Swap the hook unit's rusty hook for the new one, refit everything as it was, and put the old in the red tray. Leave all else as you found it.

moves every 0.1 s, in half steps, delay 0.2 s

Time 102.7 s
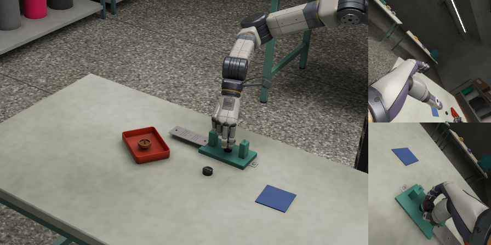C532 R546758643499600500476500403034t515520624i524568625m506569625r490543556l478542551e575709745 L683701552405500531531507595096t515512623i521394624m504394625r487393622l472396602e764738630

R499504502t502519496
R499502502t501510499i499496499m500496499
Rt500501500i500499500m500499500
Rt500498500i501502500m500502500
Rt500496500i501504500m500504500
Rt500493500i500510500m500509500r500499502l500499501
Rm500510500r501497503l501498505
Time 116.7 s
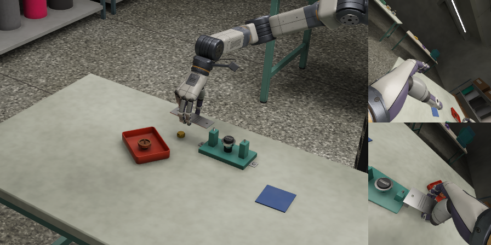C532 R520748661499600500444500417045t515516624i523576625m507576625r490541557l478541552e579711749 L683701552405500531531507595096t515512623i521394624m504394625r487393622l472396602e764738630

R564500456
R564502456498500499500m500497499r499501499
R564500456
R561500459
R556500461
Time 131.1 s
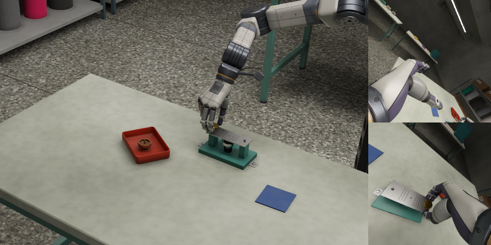C532 R536750652501600501449501414034t515522624i523571626m506571626r490541564l478540557e574701750 L683701552405500531531507595096t515512623i521394624m504394625r487393622l472396602e764738630

R496498498497408501500
R500500500498404499500
R501500498500400500500l501500501
R502500496500396500500
R499500497498400499500
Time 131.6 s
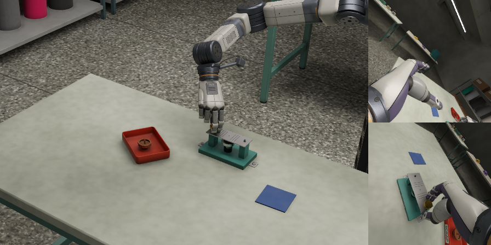C532 R535750652500600500529500404034t515522624i523571626m506571626r490540566l478539559e568696742 L683701552405500531531507595096t515512623i521394624m504394625r487393622l472396602e764738630

R498498499498426499500e461440433
R499498502500450500500
R501498503500462500500e483466462
R499498502500464500500e490496463
R498500499500466500500
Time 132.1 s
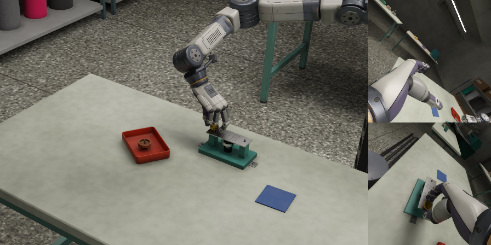C532 R535749651500600500579500439034t515522624i523571626m506571626r490540566l479539560e560684727 L683701552405500531531507595096t515512623i521394624m504394625r487393622l472396602e764738630

R501502498500466500500t500501500i500498500m500498500e503544468
R502504501500454500500t500505500i500494500m500494500e505560457
R502502501500438500500
R502500496502426501500i500494499m500494499
R500498496502442501500t500504500
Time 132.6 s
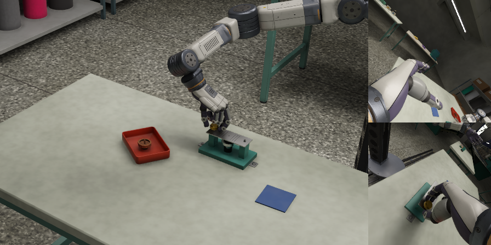C532 R535750652500600499597499474026t515526624i523566626m506567626r490540566l479539560e560694716 L683701552405500531531507595096t515512623i521394624m504394625r487393622l472396602e764738630

R500498496502472501500i500497499
Rt501511497i499493498m500495498r500500498l500500498
R499500502500500500500t502516495i499491497m500493497r500500497
Rt501510497i499493498m500496498l501500497
Rt502510497m500496498r500500497
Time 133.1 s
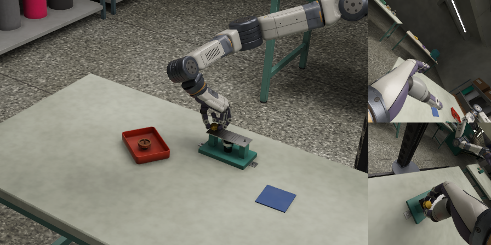C532 R535749651500600500600500500018t515530624i524564625m506562624r490540565l479540558e560698708 L683701552405500531531507595096t515512623i521394624m504394625r487393622l472396602e764738630

R502498501500506500500r500500497l501500498
R501500503500530500500t501509497m500496499l500500498e496482531
R499500502500556500500r500500497l500500498
R500500504500568500500t502511497i499493498l500500498
R501498503500560500500t503513496i499492498m500494498r500500497l500501498
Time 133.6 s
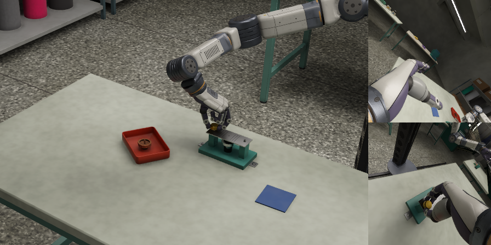C532 R535750651500600500598500480018t514530623i524563625m506562624r490540561l479540555e560695714 L683701552405500531531507595096t515512623i521394624m504394625r487393622l472396602e764738630

R499498502500548500500t504515496i499491498r500501497l500501498
R500500500500540500500i499492498m500493497l500501498e501456539
R500500500500538500500t504513496l500501498e506480537
R502500501500536500500t504512497i498493498m500494498r499501499
R502500501500536500500t504510497i498494498m500496498l500501499e520538541
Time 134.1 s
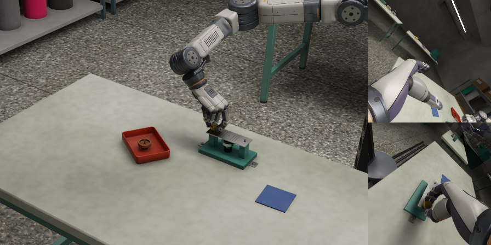C532 R535749651500600500579500439017t514530623i524563625m506562624r490541557l478541552e559685726 L683701552405500531531507595096t515512623i521394624m504394625r487393622l472396602e764738630

R502500501500552500500m500496499r500501499e531568550
R502500501500582500500t503509498m500497499r500502499
R501500503500604500500t503510497
R500500504499610502500t503512497
R500500504499606502500
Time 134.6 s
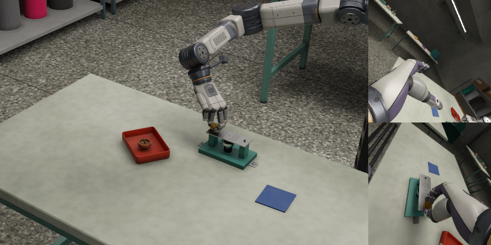C532 R535750651501600501536500407018t515529624i523563625m506562624r490543556l478542551e567698740 L683701552405500531531507595096t515512623i521394624m504394625r487393622l472396602e764738630

R501498503499600502500i499493498m500496498e528498551
R504500502500596500500t503511497m499495498
R504500502500592500500i499492498
R504500502500592500500
R503500499500596500500
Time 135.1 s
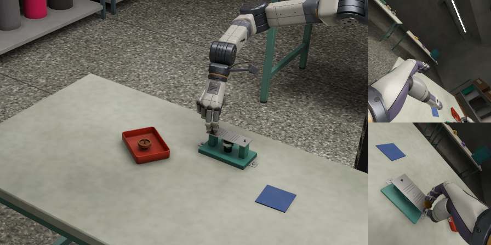C532 R535750651501600500452501412018t515531623i524564625m506563624r490543556l478542551e574701750 L683701552405500531531507595096t515512623i521394624m504394625r487393622l472396602e764738630

R503500499500604500500
R503500499500614500500
R503500497502616501500
R503500497502614501500t502508498i499493498m500496499e450476407
R500498500502592501500t501503499i500497499m500498499
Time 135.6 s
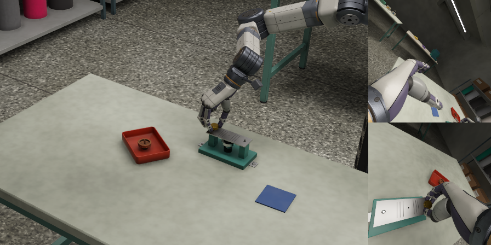C532 R535750651501600499401501484017t515531623i524564625m505563624r490543556l478542551e569704739 L683701552405500531531507595096t515512623i521394624m504394625r487393622l472396602e764738630

R500498500502564501500t500499500i500501500m500501500e479492443
R502498501502520501500t501497500i500503500m500503500
R502498501500478500500t501496500i500505500m500505500
R502500501501434498500t501493500i500507500m500507500r500499502l500499501e521508557
R500502500501406498500t500495501m501506501r500498506l501498505
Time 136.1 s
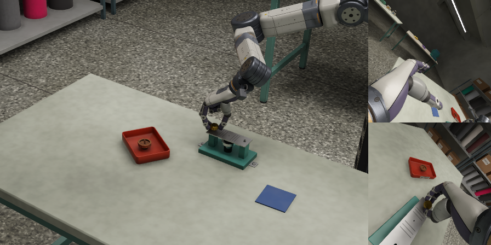C532 R536749651500600500403500523023t515528624i524567625m505566624r490543556l478542551e565700729 L683701552405500531531507595096t515512623i521394624m504394625r487393622l472396602e764738630

R498502504500390500500i499503500m501503501r500499504l500498504
R498498504499384502500r500499503l501498506
R498498504497390501500i500499500r500498504
R499498502497398501500l501500504
R497500501497404501500l500500502
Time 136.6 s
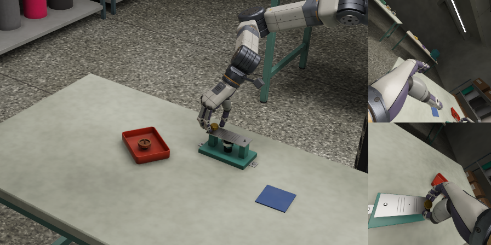C532 R536750651501600501423501437034t515523625i523572625m506571625r490541562l479539557e574703748 L683701552405500531531507595096t515512623i521394624m504394625r487393622l472396602e764738630

R498500499498408499500r500500502
R496500498498410499500
R496500498498408499500r500501501
R498500499498404499500r500501501e476504455
R501500498498400499500
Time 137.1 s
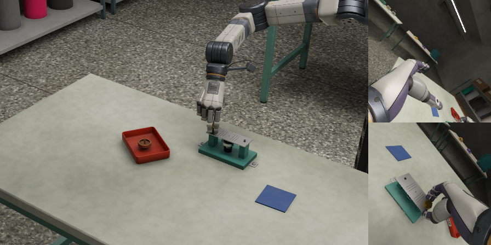C532 R535750652500600501493501400033t515523625i524571625m506571625r490540565l478539559e571698748 L683701552405500531531507595096t515512623i521394624m504394625r487393622l472396602e764738630

R503500497498396499500
R501500498499400502500
R498498499499422502500
R497498501500444500500
R499500502500456500500
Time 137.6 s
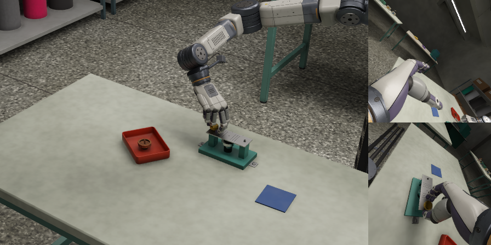C532 R535750651500600500570500428033t515523625i524571625m506571625r490540566l478539559e562691731 L683701552405500531531507595096t515512623i521394624m504394625r487393622l472396602e764738630

R499500502500460500500
R499500502500460500500
R500500500500452500500t500506500i500495500m500495500e503550453
R503502499500438500500
R502502496500428500500i500495500m500495500
